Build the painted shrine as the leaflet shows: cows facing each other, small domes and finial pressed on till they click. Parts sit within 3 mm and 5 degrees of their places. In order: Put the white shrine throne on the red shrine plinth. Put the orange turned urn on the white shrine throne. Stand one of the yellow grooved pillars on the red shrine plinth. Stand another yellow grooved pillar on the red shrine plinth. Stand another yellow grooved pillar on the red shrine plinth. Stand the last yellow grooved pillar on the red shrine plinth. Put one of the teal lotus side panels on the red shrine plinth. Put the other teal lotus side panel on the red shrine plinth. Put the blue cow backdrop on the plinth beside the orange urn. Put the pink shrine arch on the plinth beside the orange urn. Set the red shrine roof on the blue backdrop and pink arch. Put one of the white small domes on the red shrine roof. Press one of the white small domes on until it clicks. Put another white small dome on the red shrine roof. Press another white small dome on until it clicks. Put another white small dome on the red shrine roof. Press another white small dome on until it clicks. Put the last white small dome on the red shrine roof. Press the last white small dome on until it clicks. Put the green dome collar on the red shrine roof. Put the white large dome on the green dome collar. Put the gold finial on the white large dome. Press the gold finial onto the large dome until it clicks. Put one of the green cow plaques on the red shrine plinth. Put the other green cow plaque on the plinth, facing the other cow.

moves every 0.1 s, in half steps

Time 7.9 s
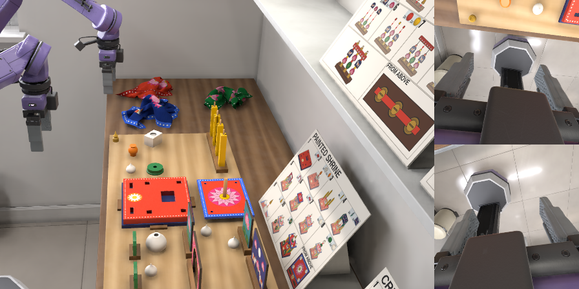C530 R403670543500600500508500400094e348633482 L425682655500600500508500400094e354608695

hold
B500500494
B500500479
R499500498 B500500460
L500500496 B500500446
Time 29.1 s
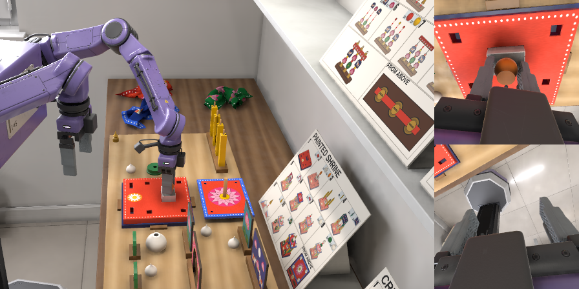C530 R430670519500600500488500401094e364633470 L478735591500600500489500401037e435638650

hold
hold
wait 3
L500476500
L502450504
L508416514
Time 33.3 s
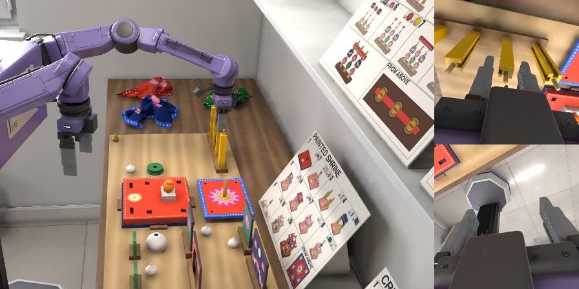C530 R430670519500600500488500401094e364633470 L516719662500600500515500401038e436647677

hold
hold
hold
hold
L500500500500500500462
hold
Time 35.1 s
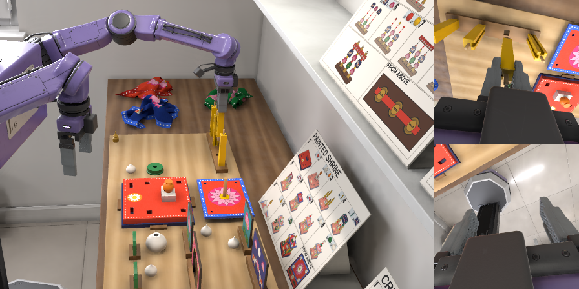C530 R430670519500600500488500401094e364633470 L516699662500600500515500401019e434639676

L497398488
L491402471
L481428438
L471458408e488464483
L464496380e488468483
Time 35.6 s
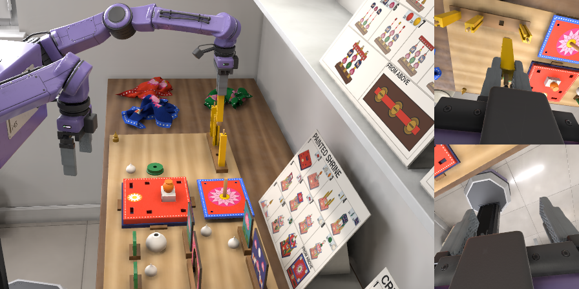C530 R430670519500600500488500401094e364633470 L515683655500600500515500401019e432632671

L460520367e492474477
L457536361e495482469
L456544360e500488461
L456548360e503494453
L456548360e503498444
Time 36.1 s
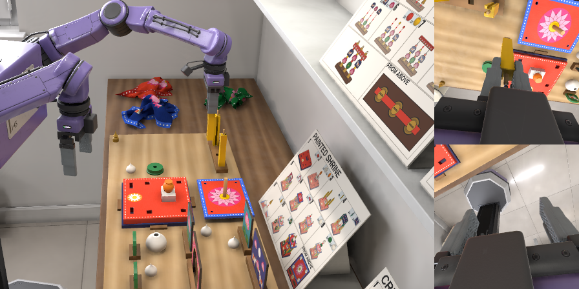C530 R430670519500600500488500401094e364633470 L507689629500600500515500401019e431629665

L456548358e503504435
L456548358e505510428
L456548358e504516421
L456546360e502520416
L456548360e500530412
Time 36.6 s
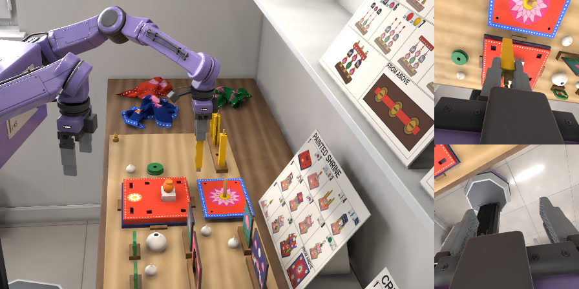C530 R430670519500600500488500401094e364633470 L500697605500600500515500401019e432631651

L457548361
L460548369
L465546384
L473542411
L482538440
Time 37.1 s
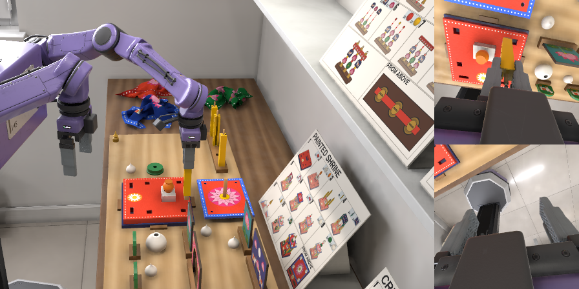C530 R430670519500600500488500401094e364633470 L492707578500600500515501401019e431638634

L490526469
hold
hold
hold
hold
L498504501
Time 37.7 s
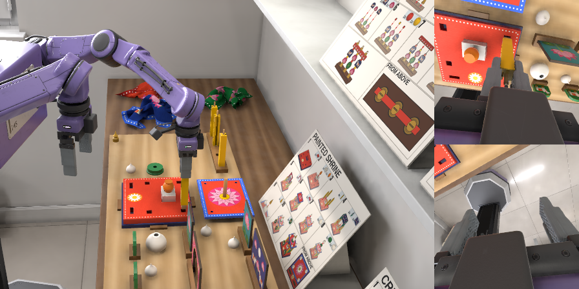C530 R430670519500600500488500401094e364633470 L491710574500600500515500401019e431641631

L498510501
L498514501
L498516501
L500520500
L500522500
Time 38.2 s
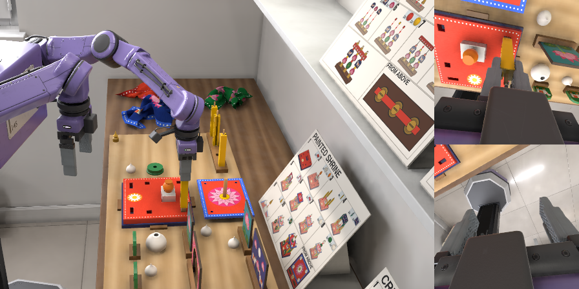C530 R430670519500600500488500401094e364633470 L491713574500600500515500401019e431642631

L500526500
L500524500
L500518500
hold
hold
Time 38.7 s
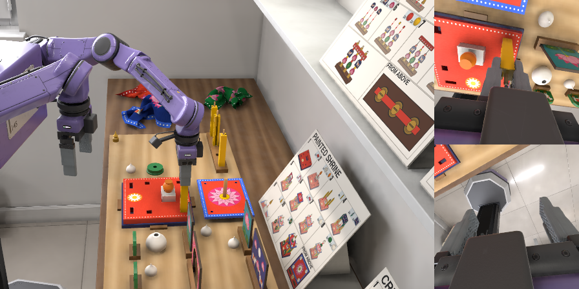C530 R430670519500600500488500401094e364633470 L491717574500600500515500401019e432643631

hold
L500502500500500500513
hold
hold
hold
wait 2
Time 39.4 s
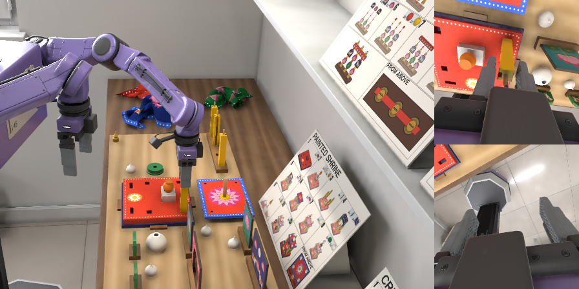C530 R430670519500600500488500401094e364633470 L491717574500600500515500401032e432644631

L500474500500500500506
L501448502
L501410508500502500500e494462516
L503388521500508500500
L507394554500520500500
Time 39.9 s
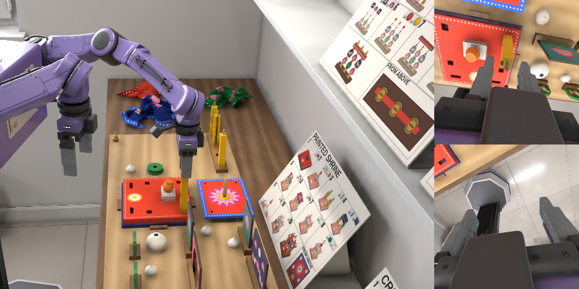C530 R430670519500600500488500401094e364633470 L491707575500600500514500401038e431639632

L514418590500532500500
L519456621500544500500
L525484638500550500500e511466616
L526504644501552502500e510484619
L525512647501552502500e507496618
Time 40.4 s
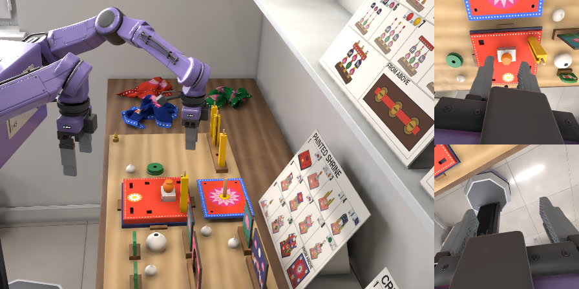C530 R430670519500600500488500401094e364633470 L494697595501600499487500401038e432630651

L524514645501552502500e503504613
L524514645500552500500e499508610
L524514645500554500500e497514605
L524514645502554499500e493518597
L526516644503552501500e488524591
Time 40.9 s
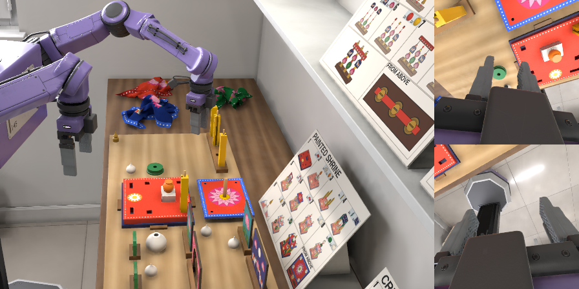C530 R430670519500600500488500401094e364633470 L499699620500600499457499410038e431631672

L526516644503552501500e488528585
L526516644501552502500e485530579
L526516644500552500500e485532575
L524514645500552500500e485534568
L524516645502552499500
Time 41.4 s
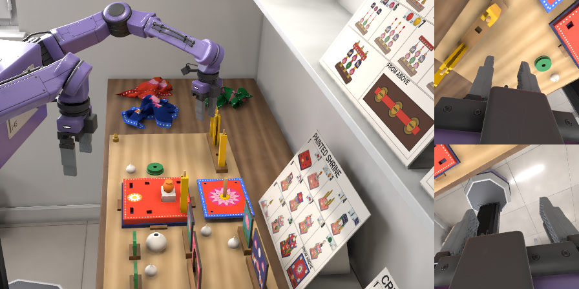C530 R430670519500600500488500401094e364633470 L504703651500600499426499433038e429637687

L524516645502552499500
L526516644502554499500
L526516644500552500500
L525514642500552500500
L522514632500548500500e499540518
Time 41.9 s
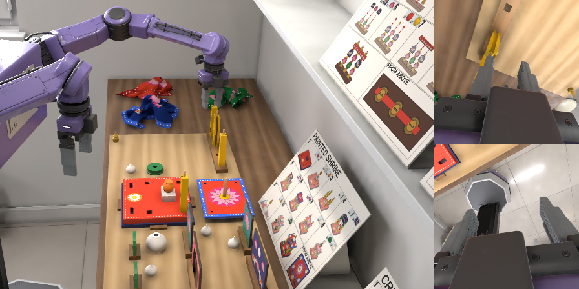C530 R430670519500600500488500401094e364633470 L508706678500600499408499462038e427643695

L520512618502544499500
L516510594502534499500
L511506568502524499500
L507504539502514499500
hold
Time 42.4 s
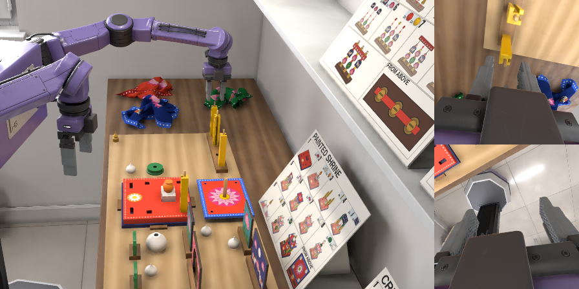C530 R430670519500600500488500401094e364633470 L511707696500600499401500483038e427649696

hold
hold
hold
L500518500500502500500
L500536500
L498556501500504500500
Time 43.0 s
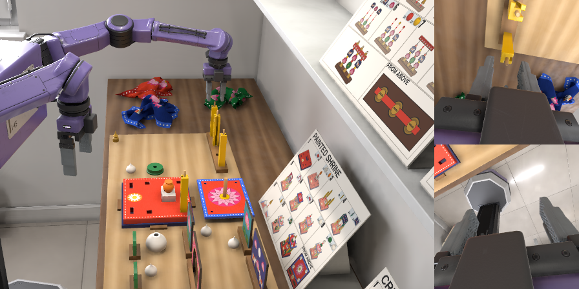C530 R430670519500600500488500401094e364633470 L511709697500600500401500485038e428650696

L501562502
L499558503
L501546502
L500528500
hold
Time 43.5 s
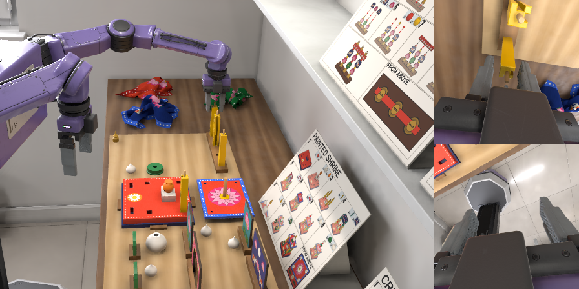C530 R430670519500600500488500401094e364633470 L511720697500600500401500486038e428653696

hold
hold
hold
L500500500500500500462
hold
